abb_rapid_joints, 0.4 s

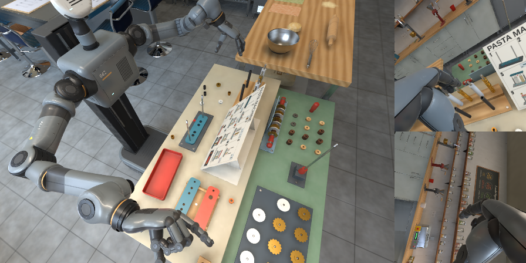R joints 46 79 -35 85 33 -13 -10, 765 -474 416, 83 -48 -27, 55 75 37, 71, tips 17 -13 122, 29 105 124, 6 44 75, -13 40 67. L joints 38 71 -7 119 60 -101 51, 561 339 327, 0 0 -100, -97 -26 0, 96, tips 17 13 122, 29 -106 123, 6 -107 125, -18 -107 121. Torso joints 611. Base. Camera 799 -430 857, -27 46 -85, 89 44 -5
T_ROB_R: MoveAbsJ [45.7,79.1,-34.6,84.8,32.7,-12.8,-9.9], vmax, fine, tool0;
T_ROB_R: g_MoveTo 70.9;
T_ROB_R: Set_thumb [16.9,-12.9,121.9];
T_ROB_R: Set_index [29.0,104.9,123.5];
T_ROB_R: Set_middle [5.6,43.9,74.9];
T_ROB_R: Set_ring [-13.1,40.1,66.7];
T_ROB_L: MoveAbsJ [38.2,70.6,-7.5,118.6,60.0,-100.8,50.9], vmax, fine, tool0;
T_ROB_L: g_MoveTo 96.0;
T_ROB_L: Set_thumb [16.8,12.6,122.0];
T_ROB_L: Set_index [29.1,-106.0,123.5];
T_ROB_L: Set_middle [5.6,-106.9,124.6];
T_ROB_L: Set_ring [-18.0,-107.0,121.0];
Set_torso [611.1];
Set_base [0.0,0.0,0.0];

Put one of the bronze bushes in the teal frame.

T_ROB_R: MoveAbsJ [50.8,74.6,-30.1,82.7,58.8,-40.8,-4.2], vmax, fine, tool0;
T_ROB_R: g_MoveTo 71.0;
T_ROB_R: Set_thumb [16.8,-12.7,121.9];
T_ROB_R: Set_index [29.1,104.9,123.5];
T_ROB_R: Set_middle [5.6,43.9,74.8];
T_ROB_R: Set_ring [-12.9,40.0,66.3];
T_ROB_L: MoveAbsJ [38.6,70.6,-7.5,118.4,60.1,-101.0,50.9], vmax, fine, tool0;
Set_torso [609.5];
